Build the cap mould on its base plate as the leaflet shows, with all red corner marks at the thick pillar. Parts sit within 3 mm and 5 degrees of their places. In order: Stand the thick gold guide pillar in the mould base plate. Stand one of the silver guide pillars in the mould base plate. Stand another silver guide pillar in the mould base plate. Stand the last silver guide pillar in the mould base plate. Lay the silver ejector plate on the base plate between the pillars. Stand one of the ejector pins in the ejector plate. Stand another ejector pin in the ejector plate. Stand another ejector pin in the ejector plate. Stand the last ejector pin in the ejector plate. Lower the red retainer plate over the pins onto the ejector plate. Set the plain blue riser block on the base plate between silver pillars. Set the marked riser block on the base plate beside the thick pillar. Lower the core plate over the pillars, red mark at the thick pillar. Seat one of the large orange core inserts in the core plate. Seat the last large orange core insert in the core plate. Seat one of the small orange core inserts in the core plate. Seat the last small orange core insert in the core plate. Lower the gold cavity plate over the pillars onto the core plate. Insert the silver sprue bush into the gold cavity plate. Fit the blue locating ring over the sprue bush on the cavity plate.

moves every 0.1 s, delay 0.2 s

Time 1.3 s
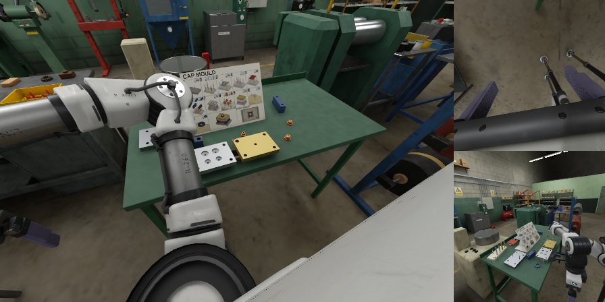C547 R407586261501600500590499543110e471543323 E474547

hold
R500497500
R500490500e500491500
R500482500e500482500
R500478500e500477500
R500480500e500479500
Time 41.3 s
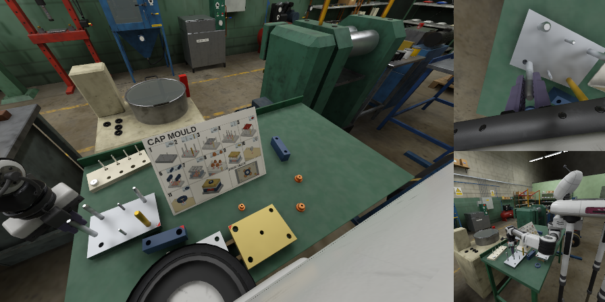C547 R402617283500600500548500588013e419558194 E474547

R500506498
hold
hold
R500504500
R500509500
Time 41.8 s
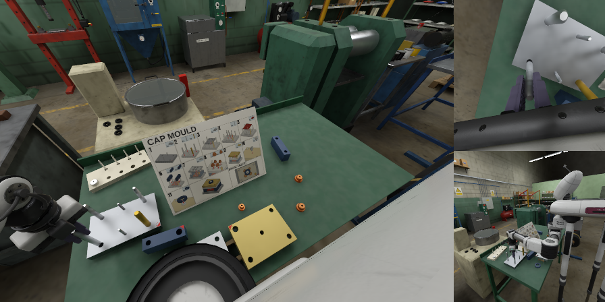C547 R402622281500600500548500588013e420561193 E474547

R500511500
R499510500
R500509500
R500508500
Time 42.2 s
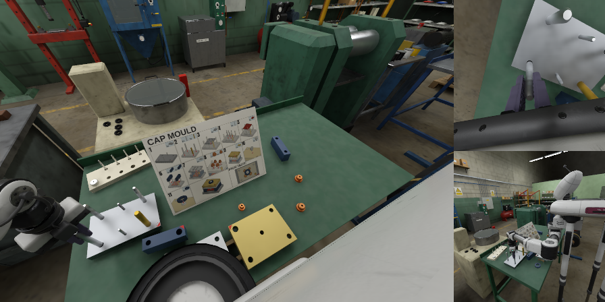C547 R402625281500600500548500588013e419563193 E474547

R500508500
R500508500e500501499
R500505500
hold
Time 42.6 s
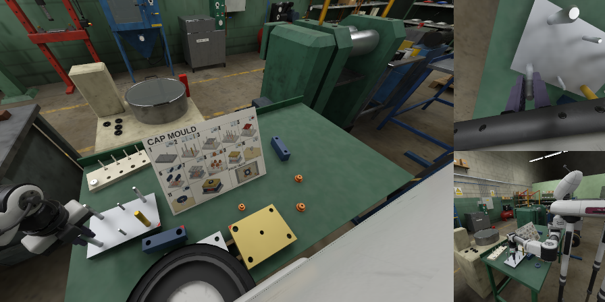C547 R402629281500600500548500588013e419565193 E474547

hold
R500502500500500500513
hold
hold
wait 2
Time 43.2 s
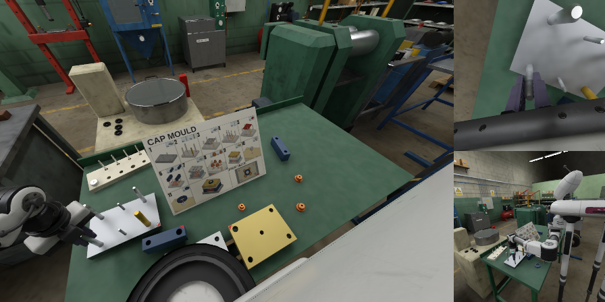C547 R402630281500600500548500588025e419565193 E474547

hold
hold
hold
R500486500
R500473500500500500540
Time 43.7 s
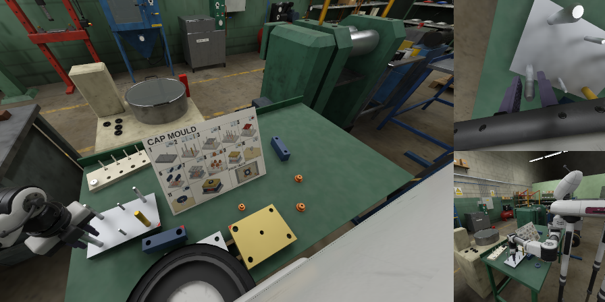C547 R402630281500600500548500588026e419565193 E474547

R500465500500500500540
R500466502500500500540e502482503
R500471509500501500540e498484509
R499477519500503500540e492487518
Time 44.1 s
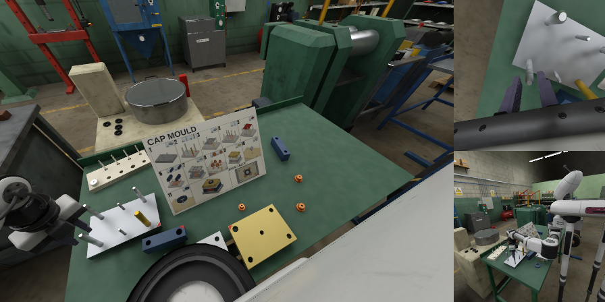C547 R402617282500600501548500588035e420559193 E474547

R498485532500505500540e485491530
R498490544500507500540e480493541
R498495552500508500540e478496549
R497497555500508500540e480498552
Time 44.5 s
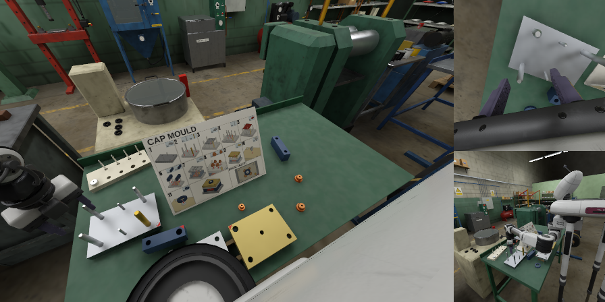C547 R402610297500600500555500584072e415555204 E474547

R497499555500508500531e483501553
R497499555500508500500e487501553
R498499555500508501500e490502555
R498499555501508501500e494501554
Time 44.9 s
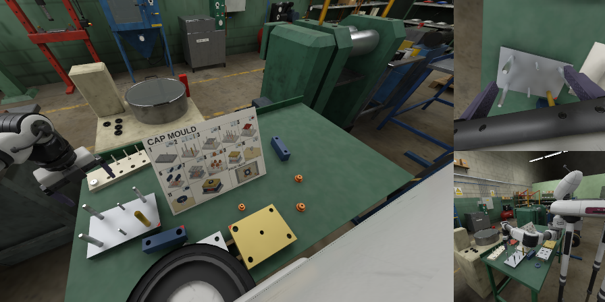C547 R401609317501600500563500577110e408554227 E474547

R498499555501508501500e497503555
R499499555501509500500e501502553
R505500555500509500500
R511501554500509501500
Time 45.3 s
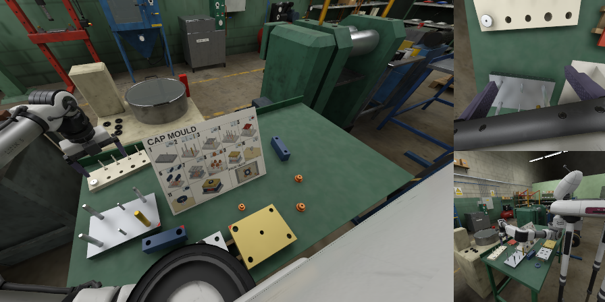C547 R401608343501600500573500568110e406555250 E474547

R519503551501509501500
R526504546501510501500e511505543
R534505541501510501500e513501539
R539506536501509500500e513501534
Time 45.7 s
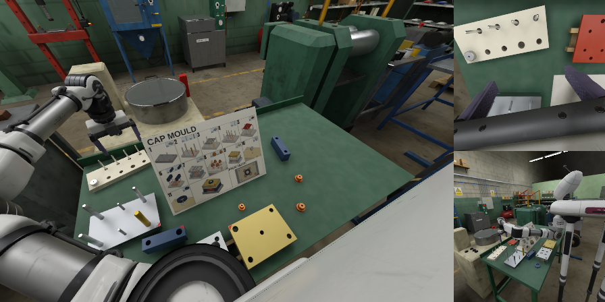C547 R410610363500600500582500557110e411557271 E474547

R543508531500508500500e513504531
R544510529500508500500e514504530
R541514526500508500500
R536517522501507500500
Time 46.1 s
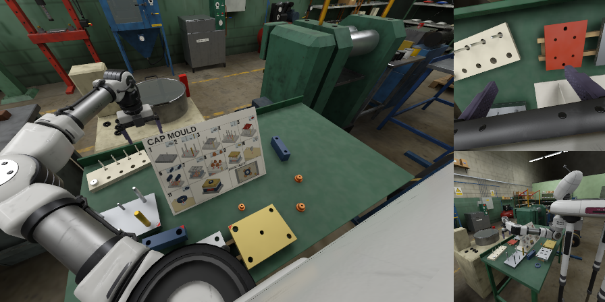C547 R428613376500600500588500547110e417558285 E474547

R525519515501505500500
R514517508
R505510503
R501504501500500500500
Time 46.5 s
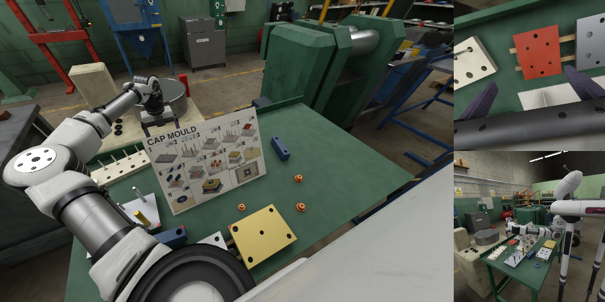C547 R437620381500600500591500542110e420563292 E474547

hold
hold
R500500500e501494500
Re503483499
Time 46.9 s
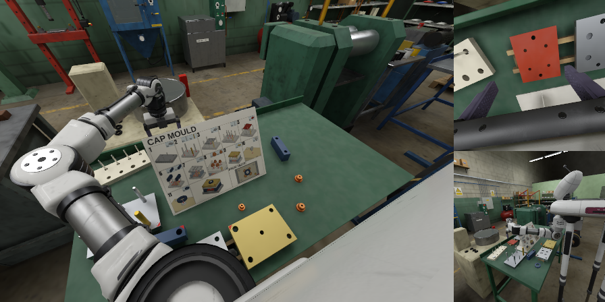C547 R438621381500600500591500542110e420563293 E474547

R500499500e506473499
Re509468500
Re512467501
R499499500e514467502
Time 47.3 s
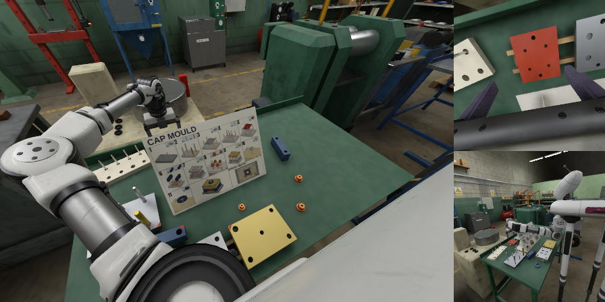C547 R438621381500600500591500542110e423554293 E474547

Re516469503
Re517471504
R500499501e514479503
Re508489502
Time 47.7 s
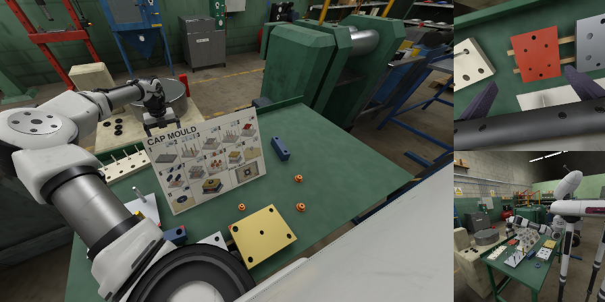C547 R438621381500600500591500542110e429541294 E474547

hold
hold
R501500501
R510504505e500507504
R520509510e499516509
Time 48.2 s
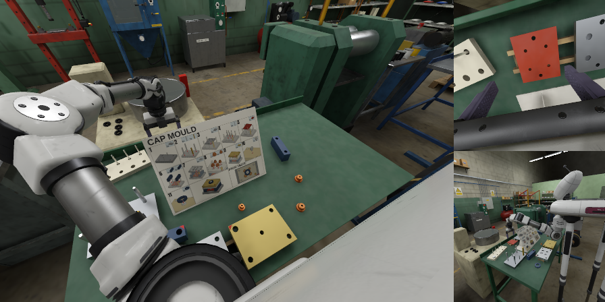C547 R438621382500600500591500542110e431538295 E474547

R531514515e500525515
R537517519e503531520
R541518521e510527524
R542518522e518519526
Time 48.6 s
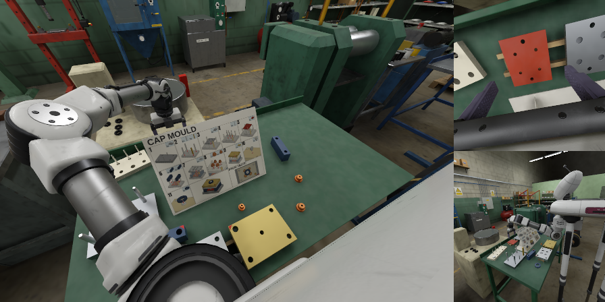C547 R449626387500600500591500542110e432547301 E474547

R542517522e523513526
R540517521501501500500e524512524
R534514518
R526512513
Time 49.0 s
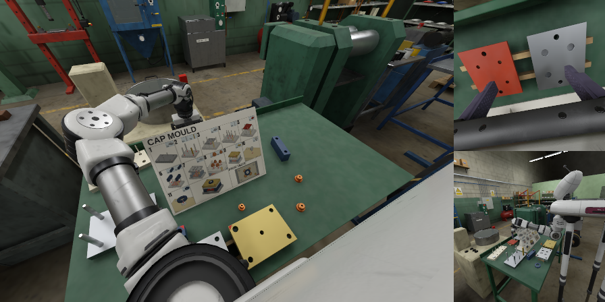C547 R466633396500600500591500541110e441554311 E474547

R515506507
hold
hold
hold
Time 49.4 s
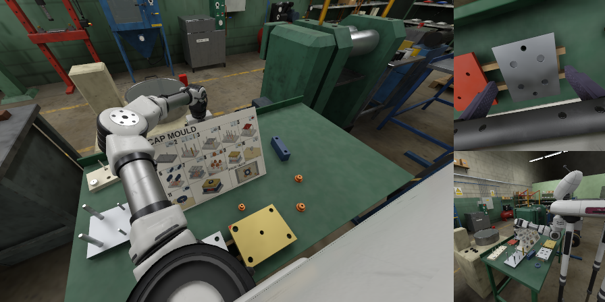C547 R474636399500600500591500541110e445557316 E474547

R499509499
R499518498
R499523498
R500520500500500499500
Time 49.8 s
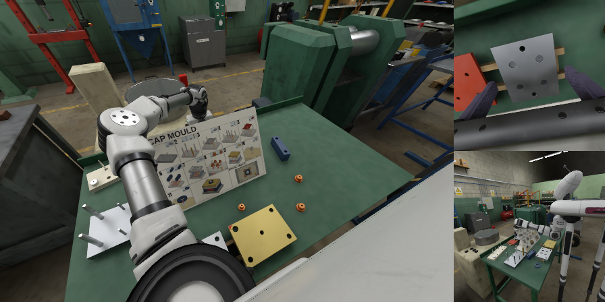C547 R473640399500600500591500541110e445559316 E474547

R500513500
hold
hold
R500500500500500500460
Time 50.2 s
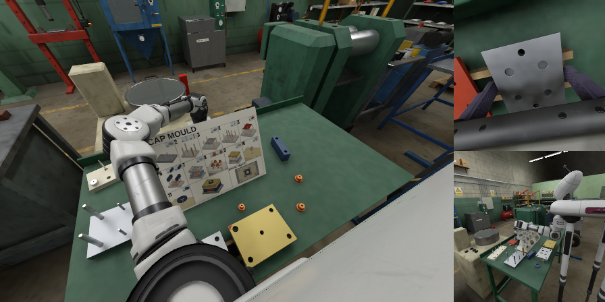C547 R473645399501600500591499541110e444563316 E474547

R500500500500500500460
R500500500500500500460
hold
R500500500500500500460
R500500500500500500490
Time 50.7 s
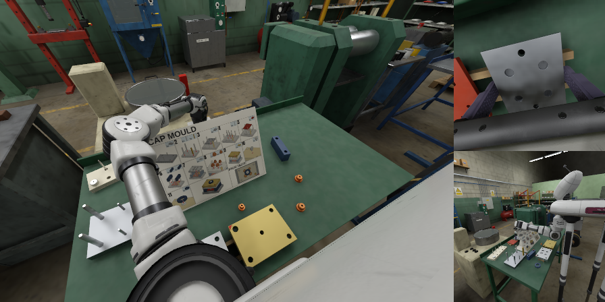C547 R474645399501600500591499541102e444563316 E474547

R500500500500500500490
R500500500500500500490
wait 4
R498489499e500490498
R495477497
R486467493
R475461486500499500500
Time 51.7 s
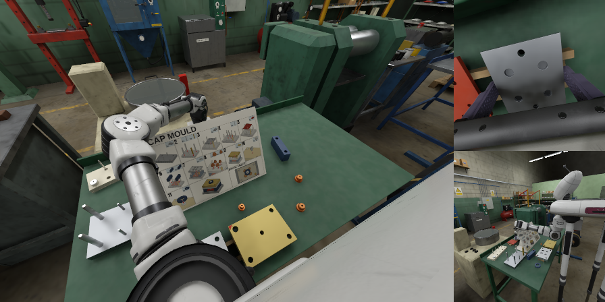C547 R473642398501600500591499541102e444560315 E474547

R463465479e476478474
R456471475e474479470
R453476473e474482468
R452476473e476484467
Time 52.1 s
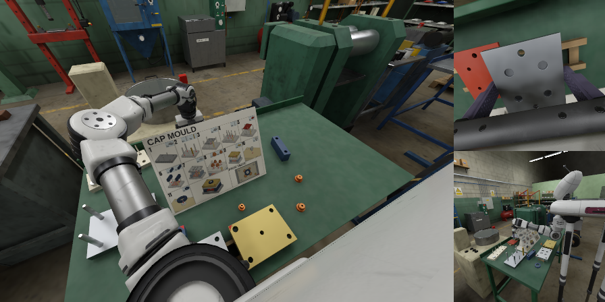C547 R459630390501600500591499542102e435552305 E474547

R452476472e475492467
R452476472e475498466
R452477473e479497468
R453478473e481499469
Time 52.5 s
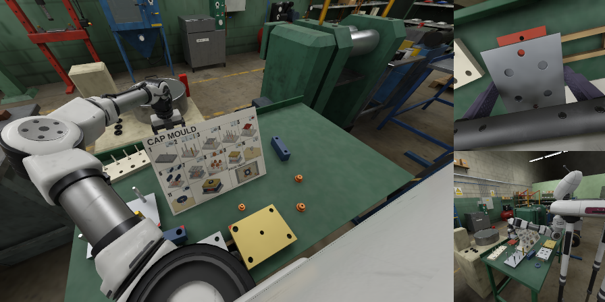C547 R439622379501600500591499541102e424548291 E474547

R453477473e482502469
R453478471e485500469
R456478467e488494467
R461480462e487497464
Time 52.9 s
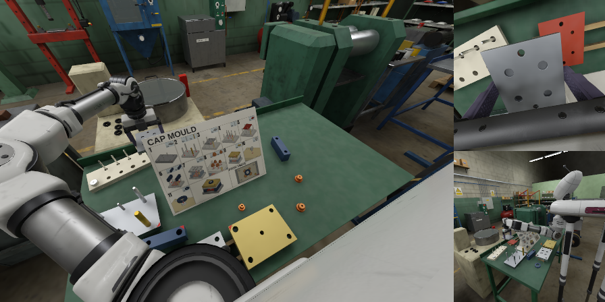C547 R418614368501600500591499541102e416549278 E474547

R470482455e485501457
R480486449e488497450
R493490445500499500500e492493446
R503494443e492504444
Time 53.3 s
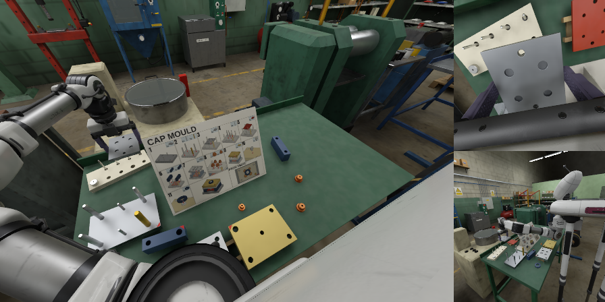C547 R405608351501600501591499541102e410548260 E474547

R510497443
R513499443
R515499443e506497445
R516499444e510496446
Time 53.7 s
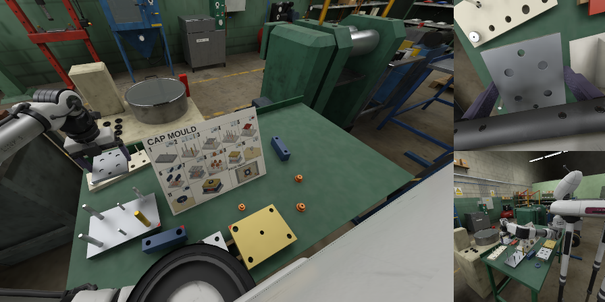C547 R407607327500600501591500542102e408549236 E474547

R515501447e512498449
R513504452e513501454
R509506466e510503467
R506510480e506505481
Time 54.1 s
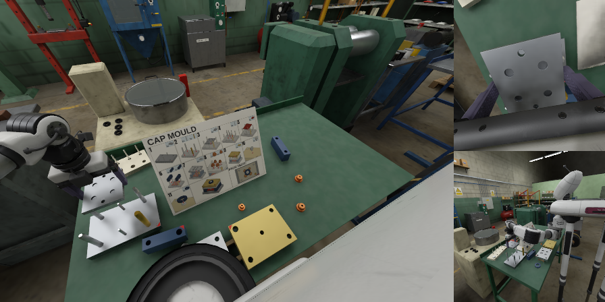C547 R412609305500600501591500542102e412549214 E474547

R503521492e500509493
R502531497e496515500
R501534499e495515502
R501530500e496513502
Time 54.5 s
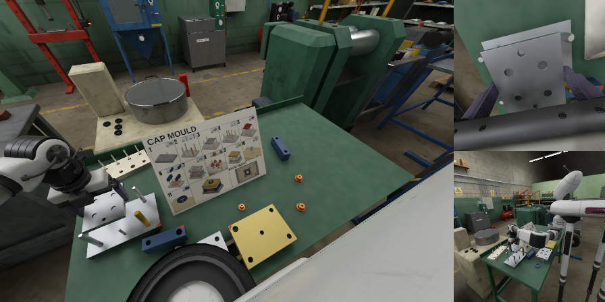C547 R414619299500600500591500542102e413553209 E474547

R500516500e498507502
R501503500
R500496500500500501500
hold
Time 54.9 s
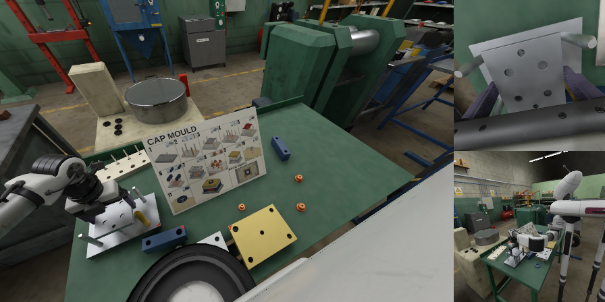C547 R414628300500600501591499542102e412557210 E474547

hold
R501502499
R502508499
R501510499
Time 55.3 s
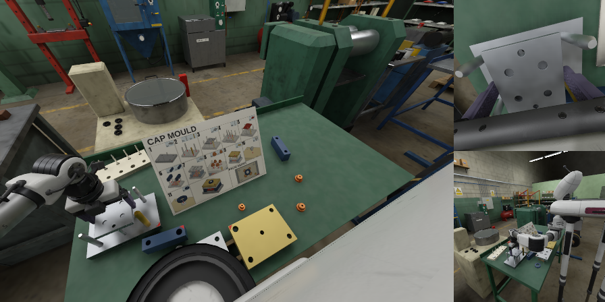C547 R414628300499600500591500542102e412557210 E474547

R500508499
R500507499
R500507499500500500500
R500503500
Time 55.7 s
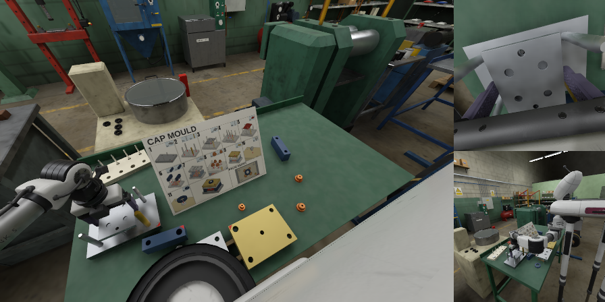C547 R414634299500600500591500542102e411560210 E474547

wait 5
R500496499
hold
hold
R500503499
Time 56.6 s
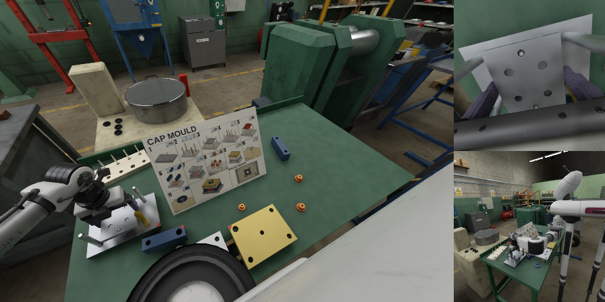C547 R414635299500600501591500542102e411561210 E474547

R500510499e499503500
R500513499e498507502
R500511500e498507502
R500508499e499505502
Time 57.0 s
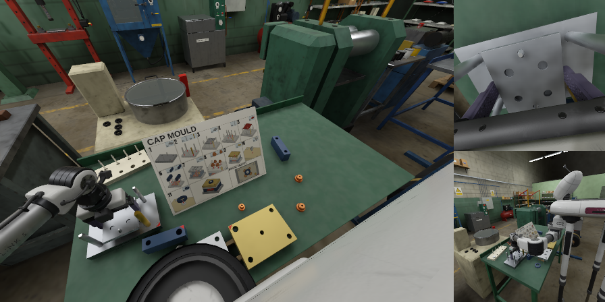C547 R414640299500600501591500542102e410564210 E474547

R500505499e500502501
R500501500e500499500
Re500498500
hold
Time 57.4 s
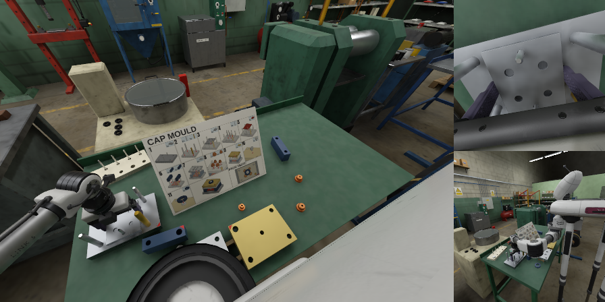C547 R414643299500600501591499542102e410565211 E474547

hold
R500502500500500501510
hold
hold
hold
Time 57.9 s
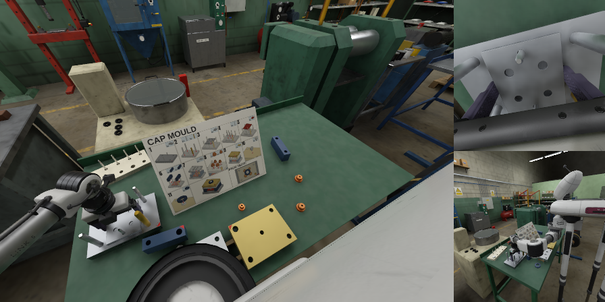C547 R414643300500600501591499542102e410566211 E474547

hold
R501502499500500500500
hold
hold
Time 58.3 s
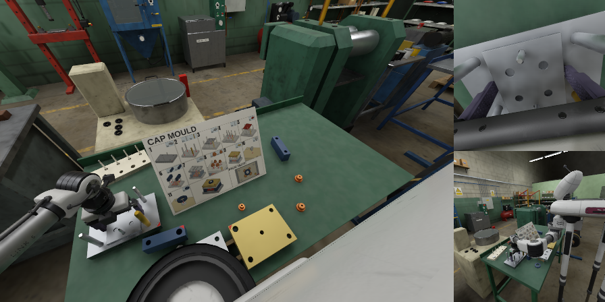C547 R414643300500600501591499542110e410566211 E474547

R501488500
R501474500e503484498
R500461500e505477497
R500457500e506476496
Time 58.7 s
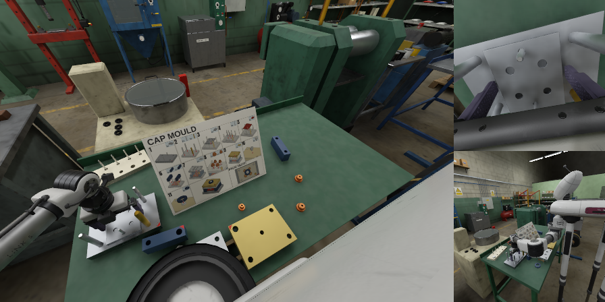C547 R414638299500600501591500542110e411563210 E474547

R500455500
R500456501500500500460
R498462503500500500460
R494471507500500500460
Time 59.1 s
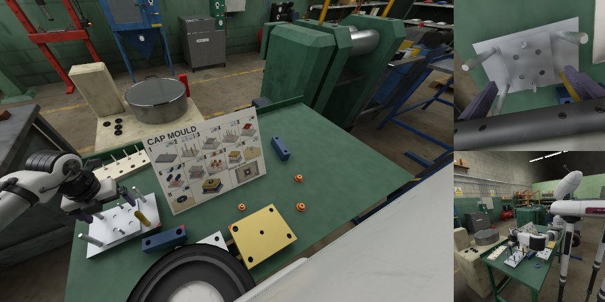C547 R414619299500600501591500542110e413553209 E474547

R487480516500499500500e497489516
R480488525500498500460e493493525
R473497534500498500460e489499534
R468504539500498500460e487506541
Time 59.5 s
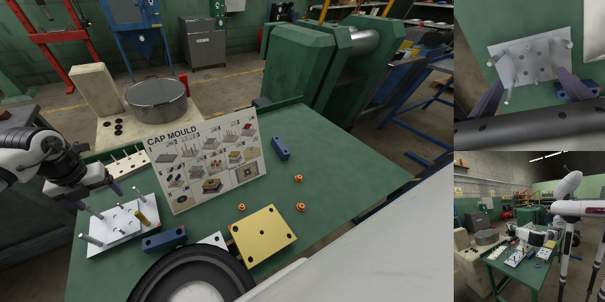C547 R409610306500600501590500543074e412549215 E474547

R466510542500498500460e487510545
R465513542500497500465e489512545
R465513542e492512546
R465513542500498501500e495513547
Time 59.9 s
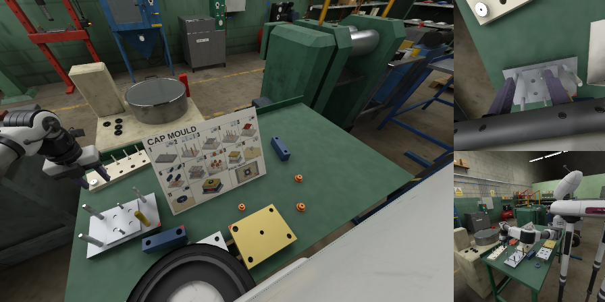C547 R394614325501600501589499547028e407553233 E474547

R466514542500497501500e497515550
R466514542500497501500e500515552
R466513542500498501500e504516554
R466513540501498501500e508515554
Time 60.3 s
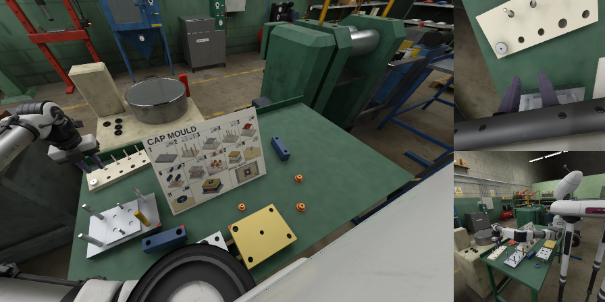C547 R382619340501600500587499549028e406559254 E474547

R471511535501498501500
R477508527500498501500
R487505516
hold
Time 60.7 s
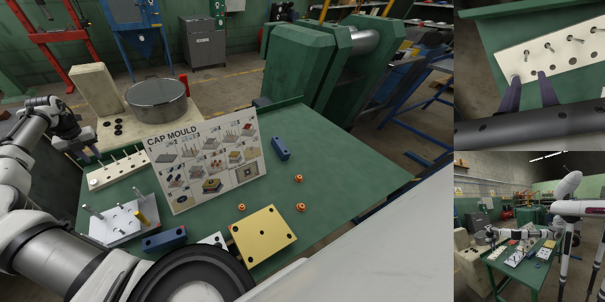C547 R370623355502600500586499552028e411565275 E474547

hold
hold
hold
hold
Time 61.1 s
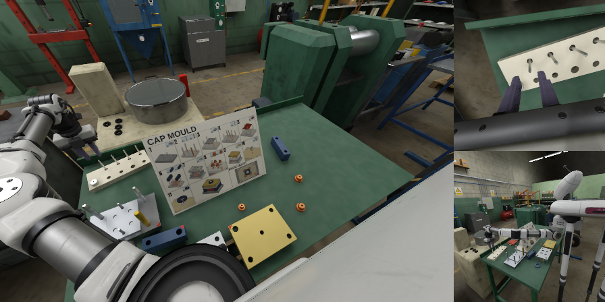C547 R369624357501600500585499552028e412566278 E474547

R500501500
hold
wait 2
R501509501
R501518502
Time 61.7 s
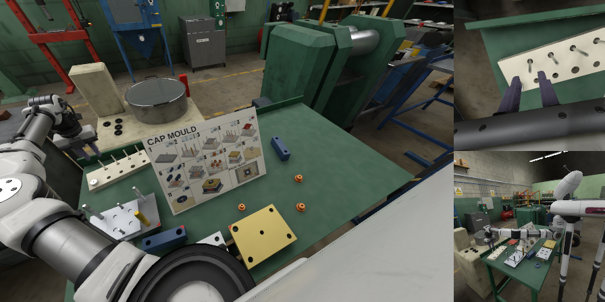C547 R369624357501600500585499552028e412566277 E474547

R500523502
R499522501
R500522500
R501521499501500500472e498507497
